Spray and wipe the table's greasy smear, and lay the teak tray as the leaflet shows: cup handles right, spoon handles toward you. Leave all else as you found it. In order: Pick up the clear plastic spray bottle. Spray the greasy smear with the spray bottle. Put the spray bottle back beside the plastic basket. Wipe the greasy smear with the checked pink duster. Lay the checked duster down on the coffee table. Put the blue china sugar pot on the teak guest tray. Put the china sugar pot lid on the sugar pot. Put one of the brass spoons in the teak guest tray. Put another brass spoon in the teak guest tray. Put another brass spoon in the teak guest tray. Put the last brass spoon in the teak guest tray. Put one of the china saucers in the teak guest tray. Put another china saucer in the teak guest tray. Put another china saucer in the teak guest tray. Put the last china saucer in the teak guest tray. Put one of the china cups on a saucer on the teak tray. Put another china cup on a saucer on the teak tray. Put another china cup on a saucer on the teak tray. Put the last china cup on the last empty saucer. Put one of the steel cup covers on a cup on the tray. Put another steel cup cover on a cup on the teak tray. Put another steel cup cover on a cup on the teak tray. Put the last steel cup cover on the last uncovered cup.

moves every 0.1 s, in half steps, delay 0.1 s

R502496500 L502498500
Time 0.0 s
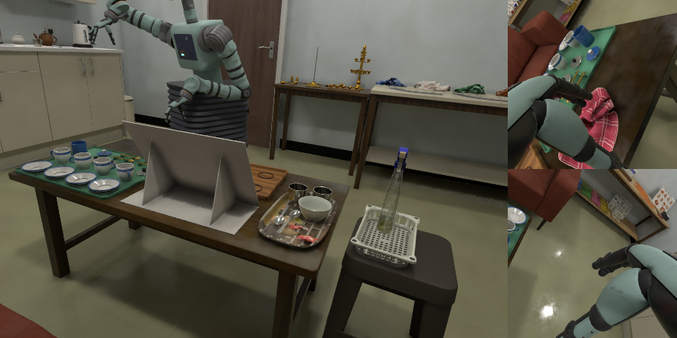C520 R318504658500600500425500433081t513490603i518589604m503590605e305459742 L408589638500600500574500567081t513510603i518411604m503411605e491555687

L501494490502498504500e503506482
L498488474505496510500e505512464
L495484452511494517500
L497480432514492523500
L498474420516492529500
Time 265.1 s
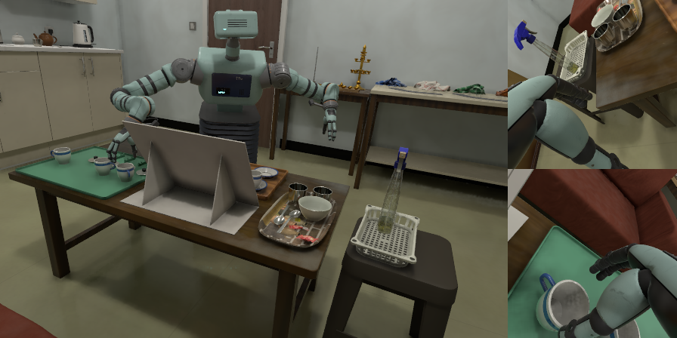C520 R388601522500600500438500422071t513498604i518581605m504581605e357560602 L588584583500600500490500599081t513511603i518411604m503411605e603555677

R504542502
R500540502
R500532502500500500500
R500520502
R500508502
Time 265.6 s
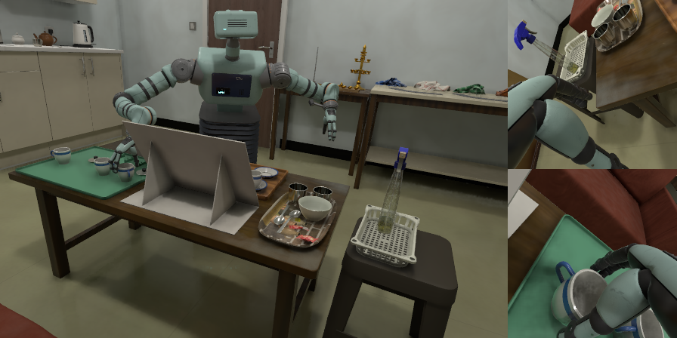C520 R389612523500600500438500422075t513496604i518583605m504583605e360565603 L588584583500600500490500599081t513511603i518411604m503411605e603555677

hold
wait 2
Rt500506500i500495500m500496500
hold
Rt500505500i500496500m500496500
Rt500505500i500496500m500495500
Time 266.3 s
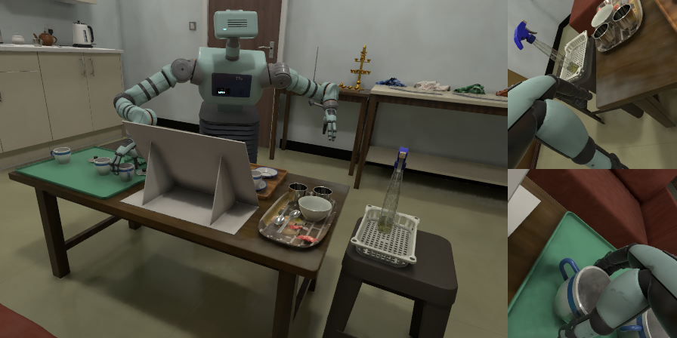C520 R389613523500600500438500422067t513500604i518579605m504580605e360566603 L588584583500600500490500599081t513511603i518411604m503411605e603555677

Rt500506500i500496500m500495500
Ri500496500m500495500
Rt500505500i500496500m500495500
Rt500505500i500495500m500495500
Rt500499500m500501500
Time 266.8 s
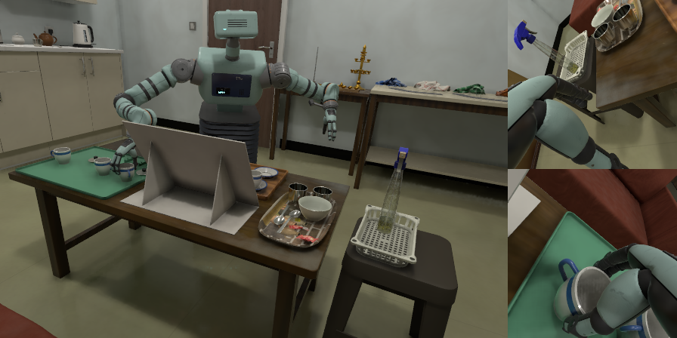C520 R389613523500600500438500422054t513507604i518573605m504573606e360566603 L588584583500600500490500599081t513511603i518411604m503411605e603555677

Rt500503500i500499500m500499499
Rt500508500i500498500m500498499
Rt500510500i500496500m500497500
R500486502m500497500
R500466502i500495500m500496500
R504454504500494500500
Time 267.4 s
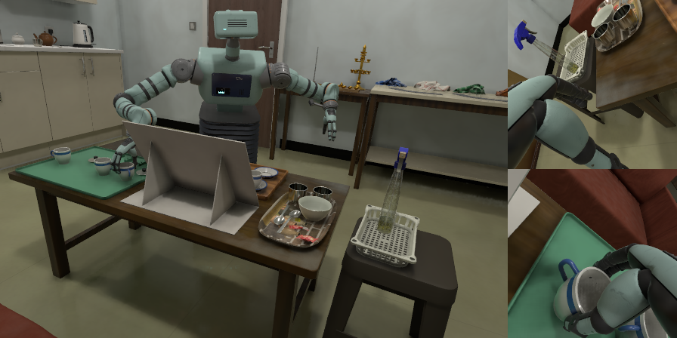C520 R389612523500600500438500422052t513508605i518572605m504573605e360566603 L588584583500600500490500599081t513511603i518411604m503411605e603555677

R507454509500486500500
R515464515500476500500
R519476519500468500500
R525486522500460500500
R528492524500454500500
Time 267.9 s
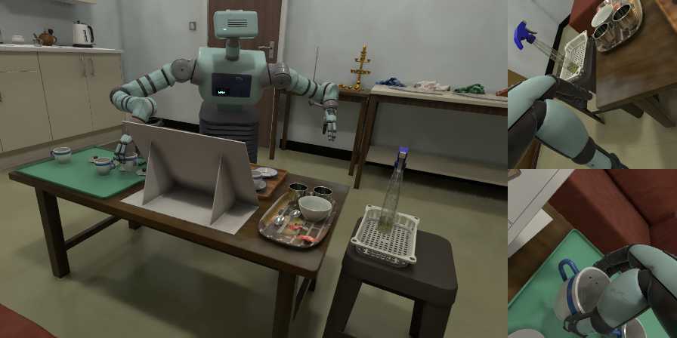C520 R393603526500600500456500410052t513508605i518572605m504573605e356560605 L588584583500600500490500599081t513511603i518411604m503411605e603555677

R530494526500450500500
R530496528500448498500
R530496528500448498500
R530496528500450500500
R532498528500450500500
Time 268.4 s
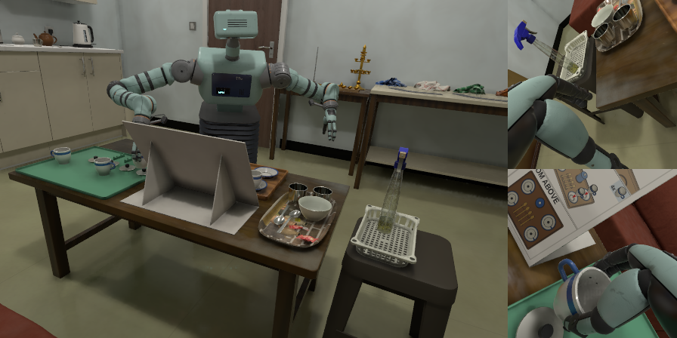C520 R401603533500600500502500400052t513508605i518572605m504573605e350554611 L588584583500600500490500599081t513511603i518411604m503411605e603555677

R532498528500448498500
R530496528500448498500
R530496528500448500500
R530498528500448500500
R532496526502450498500
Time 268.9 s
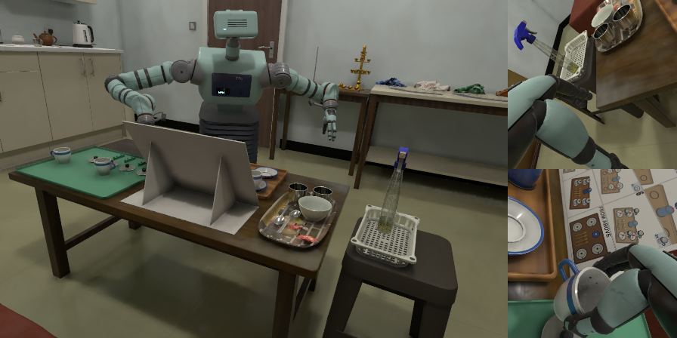C520 R410603540499600499549500413052t513508605i518572605m504573605e348548613 L588584583500600500490500599081t513511603i518411604m503411605e603555677

R532496526502450498500
R532496528500448498500
R530496528500448500500
R530496526500448500500
R532498528502448498500t501509500i499495500e513526483
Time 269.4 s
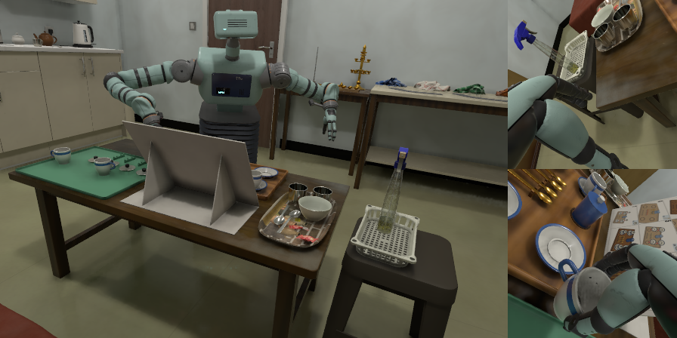C520 R419602547499600499584500446052t513508605i518572605m504573605e348545611 L588584583500600500490500599081t513511603i518411604m503411605e603555677

R532498528502450498500
R532496528500450500500
R532496528500448500500
R530496526502448500500
R530498526502448500500
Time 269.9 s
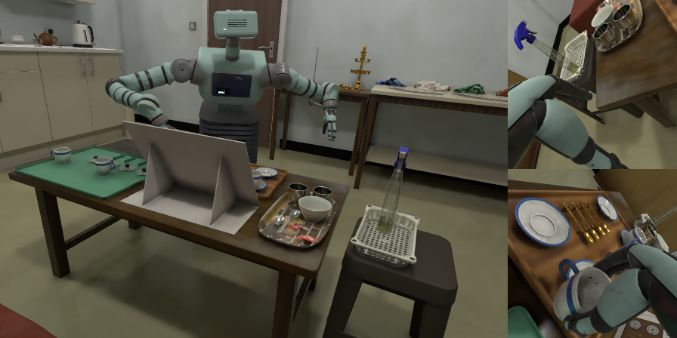C520 R428603555500600500600500492052t513508605i517572605m503573605e352551605 L588584583500600500490500599081t513511603i518411604m503411605e603555677

R532498528500450500500
R532496528500450500500
R530496528500450500500
R530496528500448500500
R530496528502448500500
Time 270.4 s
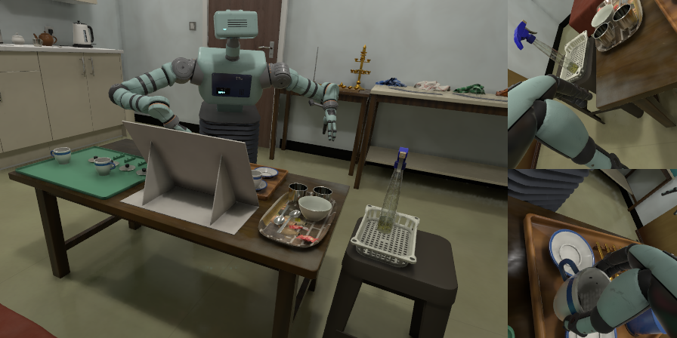C520 R437603562500600499592500540052t513508605i517572605m503573605e359556596 L588584583500600500490500599081t513511603i518411604m503411605e603555677

R532496526502450500500
R532496526500450500500
R530496528500450500500
R530496528500450500500
R530496526500450500500
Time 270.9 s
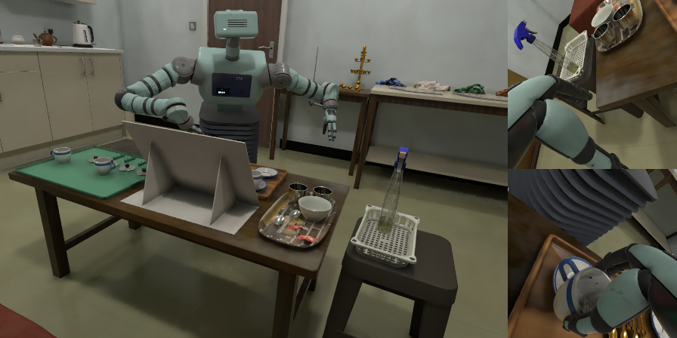C520 R446603569500600500562500578052t513508605i517572605m503573605e369559586 L588584583500600500490500599081t513511603i518411604m503411605e603555677

R530496526500452500500
R530496526500452500500
R526496524500456500500
R521498520500464500500t499508499i500495500
R515498515500474500500
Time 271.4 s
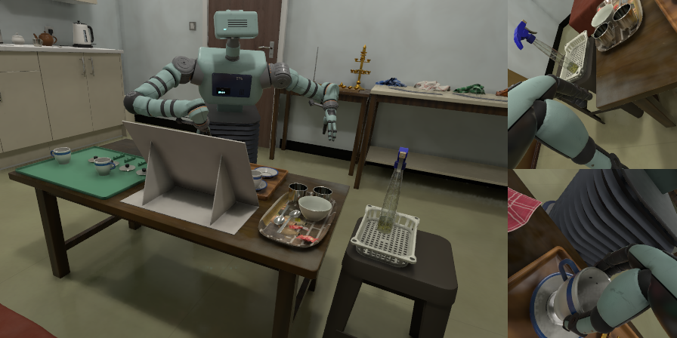C520 R454603576500600500522500598052t513508605i517572605m503573605e382560576 L588584583500600500490500599081t513511603i518411604m503411605e603555677

R509496513500484500500
R505496508500490500500
hold
hold
hold
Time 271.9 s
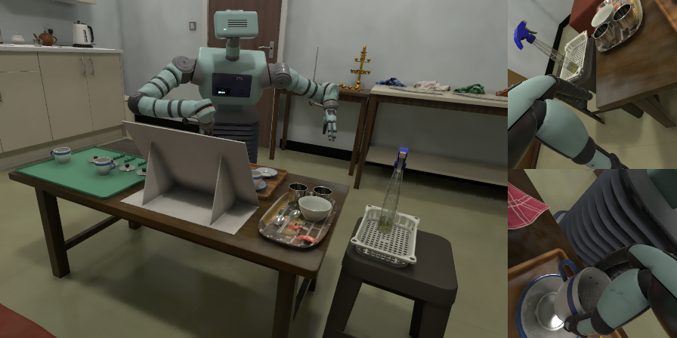C520 R456603578500600500510500599052t512508604i517572605m503573605e387560573 L588584583500600500490500599081t513511603i518411604m503411605e603555677

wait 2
R496496500
hold
R498498502
hold
Rt501508500
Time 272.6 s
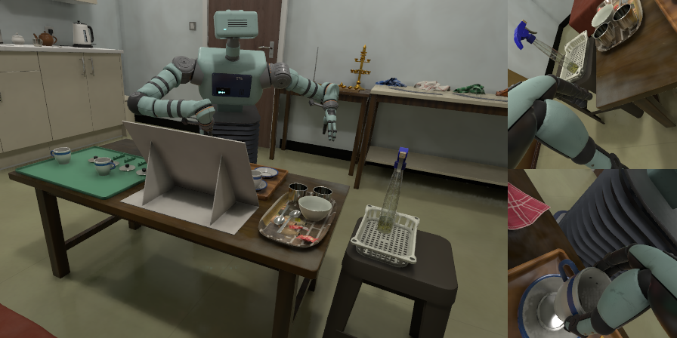C520 R456603578500600500510500599052t512508604i517572605m503573605e387560573 L588584583500600500490500599081t513511603i518411604m503411605e603555677

R498498502
R498512500
R496526498498502498500
R496530498e501530514
R498528500500502500500
R500522500
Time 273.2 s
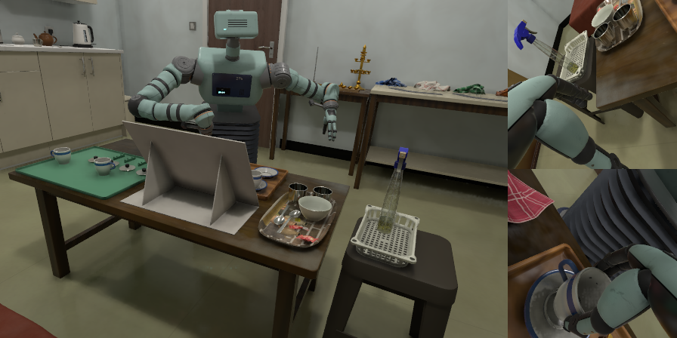C520 R455608577501600499511501599052t513508605i517572605m503573605e387564576 L588584583500600500490500599081t513511603i518411604m503411605e603555677

R500514502
R498506502
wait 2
Rt501507500i500496500m500497500
Rt500502500i500499500m500499500
Rt500499500i500501500m500501500
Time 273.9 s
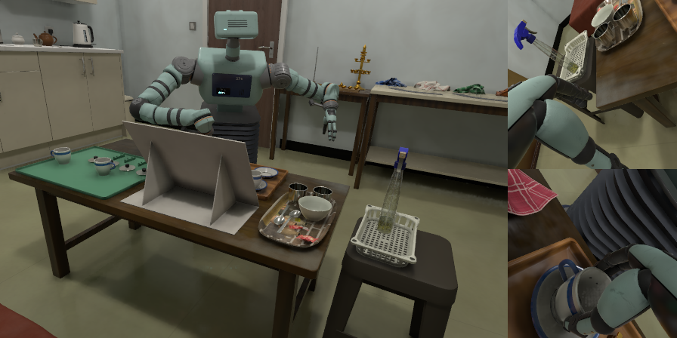C520 R455612577500600500512500599054t512507605i517572605m503573605e387566577 L588584583500600500490500599081t513511603i518411604m503411605e603555677

Rt500499500i500501500
Rt500498500i500502500m500502500
Rt500497500i500503500m500503500
Rt500494500i500506500m500506500
Rt500493500i500507500m500506500
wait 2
R500494502
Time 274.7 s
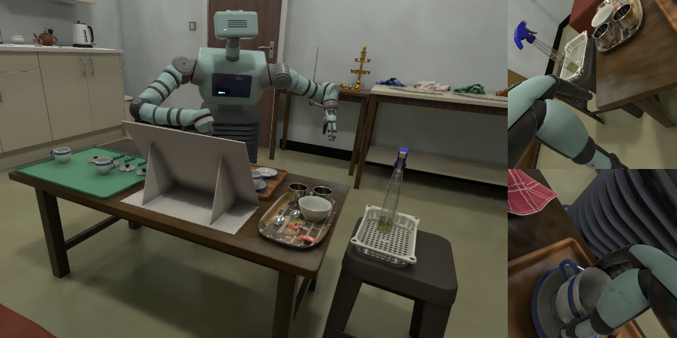C520 R455612577500600500512500599069t512499605i518580606m503581605e387566577 L588584583500600500490500599081t513511603i518411604m503411605e603555677

R498478502
R496460500500502500500
R492454495500510500500
R489460489500518500500
R481472483500528500500
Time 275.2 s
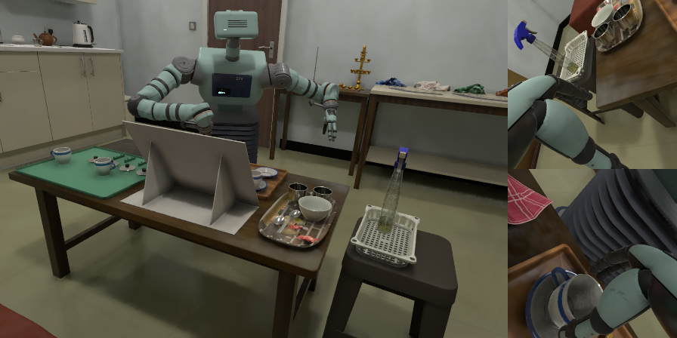C520 R455605577500600499515501599071t512498605i518581606m503581605e385562575 L588584583500600500490500599081t513511603i518411604m503411605e603555677

R475484478500536500500
R470492474500542500500
R466496472500548500500
R466498470500550498500
R466498470500550500500e459502537
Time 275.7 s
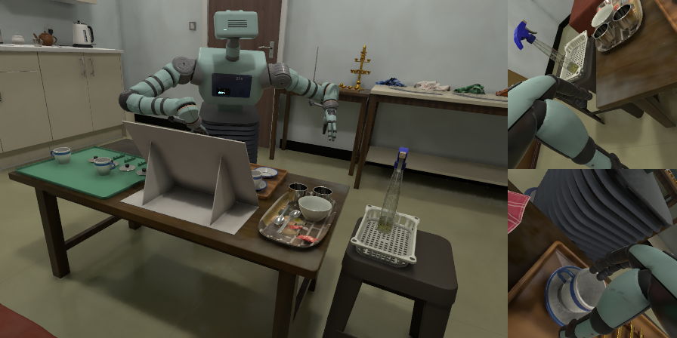C520 R448601570500600499549501587071t512498605i518581606m503581605e374558580 L588584583500600500490500599081t513511603i518411604m503411605e603555677

R466498470500550500500
R466498470500552500500
R466498470500552500500
R466498470498550500500
R466496470498550500500
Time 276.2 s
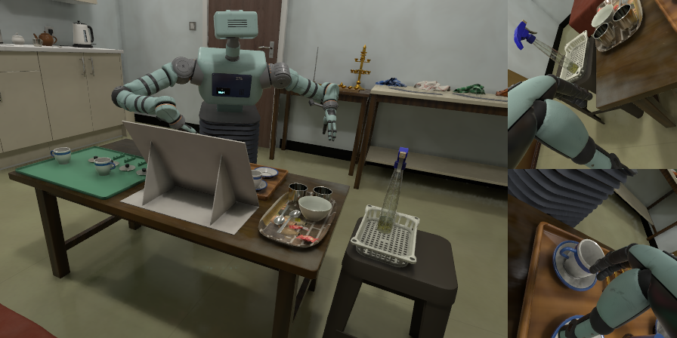C520 R439601561500600500584500554071t512498605i518581606m503581605e363557591 L588584583500600500490500599081t513511603i518411604m503411605e603555677

R466496472500550500500
R464498471500550500500
R464498471498550500500
R464498473498550500500
R462498475500550500500
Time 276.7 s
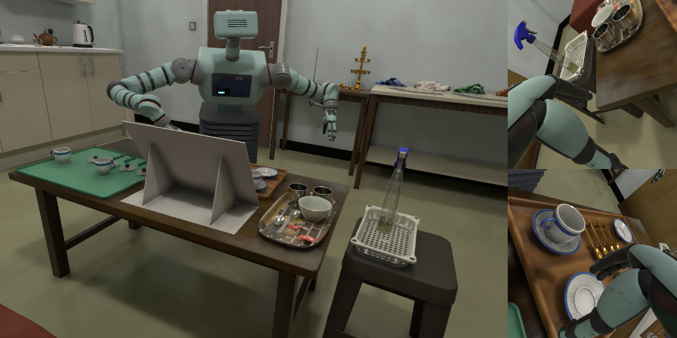C520 R429601553500600500600500508071t512498605i518581606m503581605e355552600 L588584583500600500490500599081t513511603i518411604m503411605e603555677

R462498477500550500500
R463496479498548500500
R479496488498530500500
R492498497
hold
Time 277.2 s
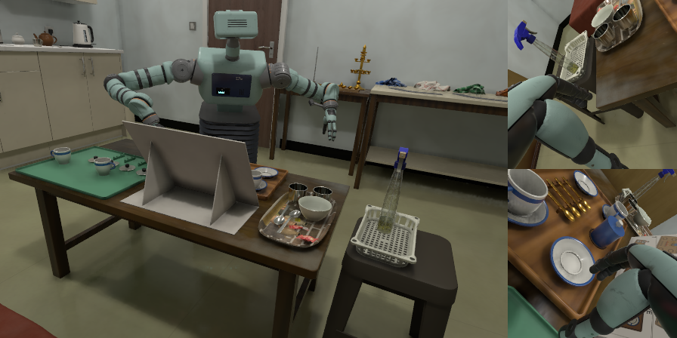C520 R420601547500600500594500467071t512498605i518581606m503581605e350547607 L588584583500600500490500599081t513511603i518411604m503411605e603555677

hold
R482496493500522500500
R465496483500544500500
R459498481500550500500
R459498483500550500500
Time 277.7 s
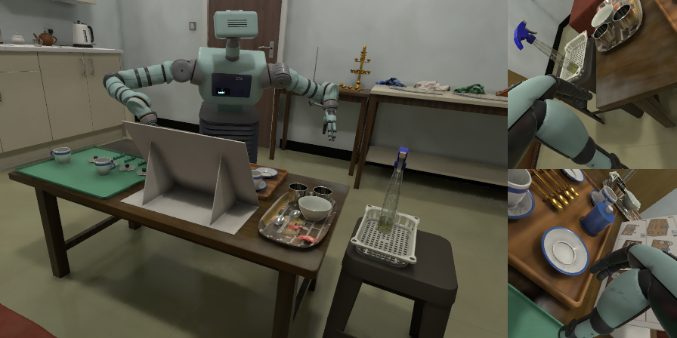C520 R416601545500600500587500451071t512498605i518581606m503581605e348544609 L588584583500600500490500599081t513511603i518411604m503411605e603555677

R457496485500550500500
R457496485498550500500
R457498487498550500500e493496518
R457498489500552500500e495504516
R455498491500552502500e497506512
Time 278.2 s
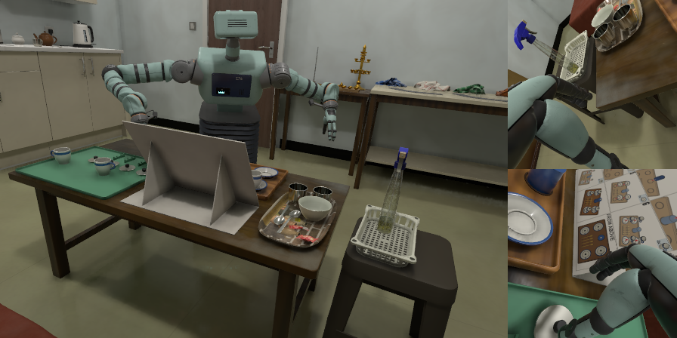C520 R404601540501600500555500417071t512498605i518581606m503581605e345538614 L588584583500600500490500599081t513511603i518411604m503411605e603555677

R455496491500552502500
R454496493500552502500
R454498495500552502500
R454498495500550500500
R454498497500550500500
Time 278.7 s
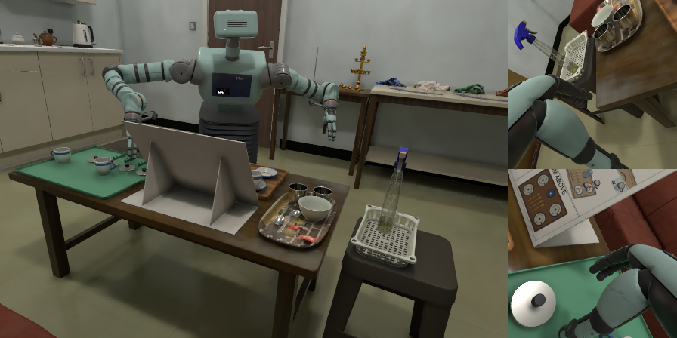C520 R392601537500600500509500400071t512498605i518581606m503581605e345538617 L588584583500600500490500599081t513511603i518411604m503411605e603555677

R452498497500552502500
R452498497500552502500
R454498497500550502500
R454498499500550502500
R454496499500552502500
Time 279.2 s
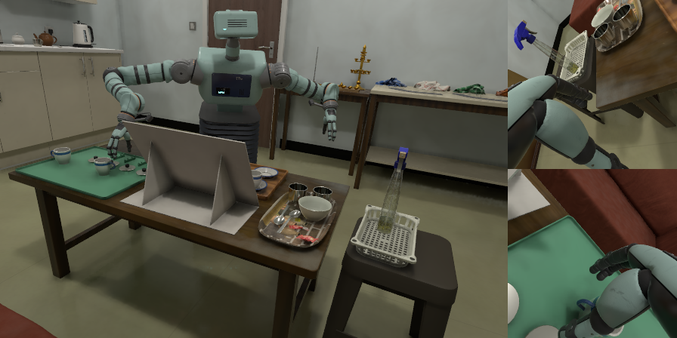C520 R379602536501600500461500408071t512498605i518581606m503581605e345541617 L588584583500600500490500599081t513511603i518411604m503411605e603555677

R454496497500552502500
R456498497500550500500
R458498497502546500500
R466498500502540502500
R472498500500532502500
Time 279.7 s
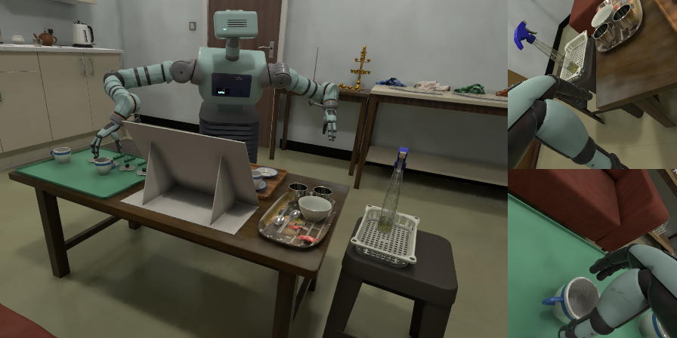C520 R367602534501600500423500436071t512498605i518581606m503581605e346544614 L588584583500600500490500599081t513511603i518411604m503411605e603555677

R480496501500522500500
R488496501500514500500
R494496500
hold
hold
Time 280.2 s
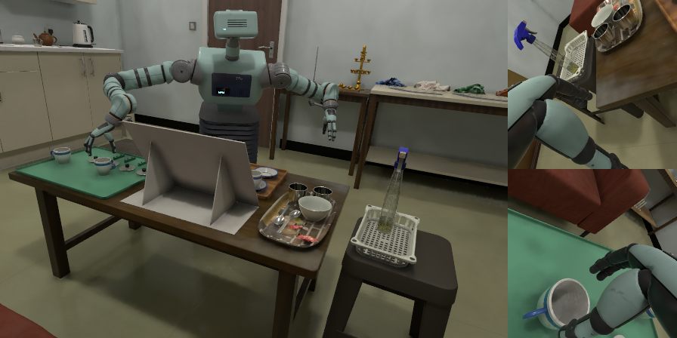C520 R362601534500600500413500451071t512498605i518581606m503581605e347546612 L588584583500600500490500599081t513511603i518411604m503411605e603555677

hold
hold
R502514502t500498500i500502500m500502500
R502532500
R502542500
R500542502
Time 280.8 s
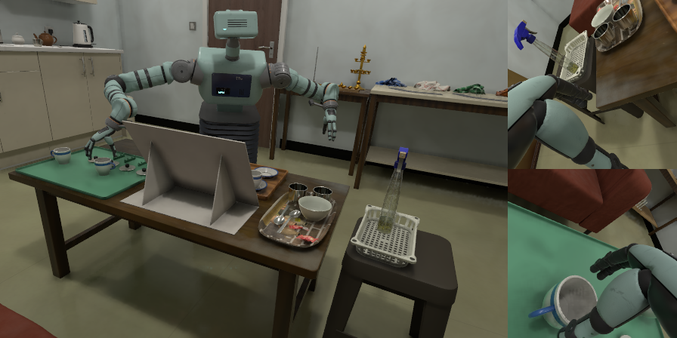C520 R362607534500600500413500451074t512496605i518583605m503583605e348548612 L588584583500600500490500599081t513511603i518411604m503411605e603555677

R500532502
R500520502
R500508502
hold
hold
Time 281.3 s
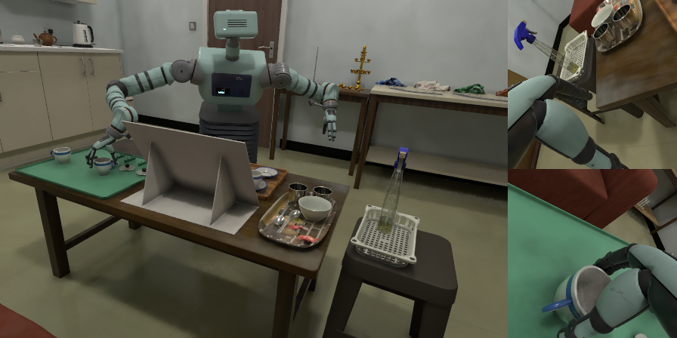C520 R362614534500600500413500451075t512496605i518583605m503583605e350554612 L588584583500600500490500599081t513511603i518411604m503411605e603555677

hold
Rt500505500i500496500m500495500
hold
Rt500504500i500496500m500495500
Rt500504500i500496500m500495500
Rt500504500i500496500m500495500
Rt500504500i500496500m500495500
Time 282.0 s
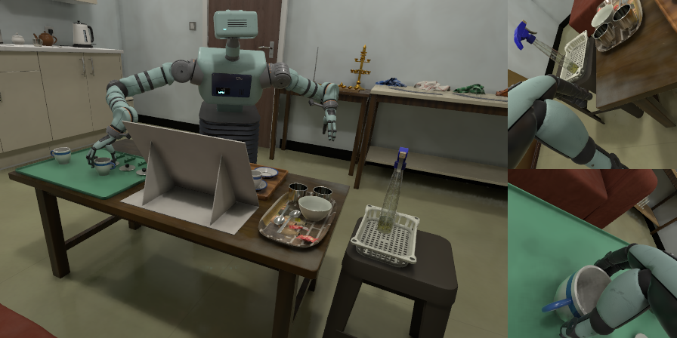C520 R362614534500600500413500451062t513502605i517577606m503576605e350554612 L588584583500600500490500599081t513511603i518411604m503411605e603555677

Rt500504500i500496500m500495500
Rt500504500i500496500m500495500
Rt500501500i500496500m500500499
Rt500499500i500496500m500501500
Rt500502500i500499500m500499500
Rt500508500i500498500m500497500
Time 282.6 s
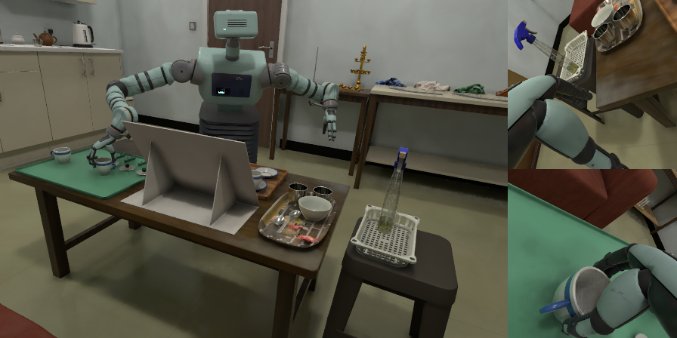C520 R362614534500600500413500451055t513504605i517571606m503573605e350554612 L588584583500600500490500599081t513511603i518411604m503411605e603555677

Rt500510500i500497500m500496500
Ri500496500
R500486500i500495500m500496500
R500466500
R506446502500498500500m500496499
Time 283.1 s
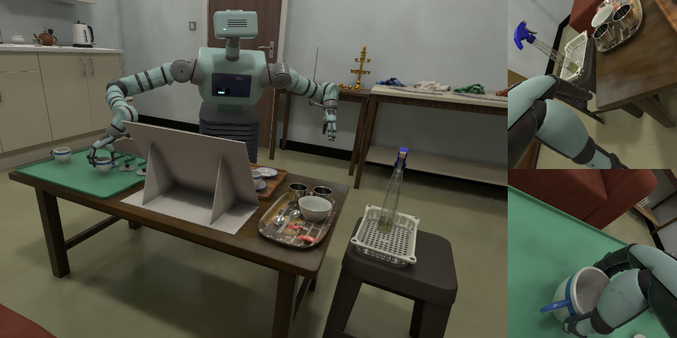C520 R362612534500600500413500451053t513506605i518571606m503572606e350553612 L588584583500600500490500599081t513511603i518411604m503411605e603555677

R512434505500494500500
R526440506500486500500
R544458507500478500500
R558476508500470500500
R570488509500464500500
